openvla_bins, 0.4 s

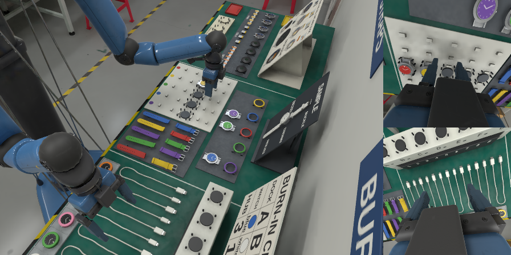R -177 210 683, 31 73 60, -50 67 -55, 94. L 78 -155 1172, -3 63 78, -42 70 -58, 44. Camera 858, 2 -63 -78

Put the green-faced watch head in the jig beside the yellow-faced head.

128 128 128 128 128 128 255 154 184 83 129 128 128 119
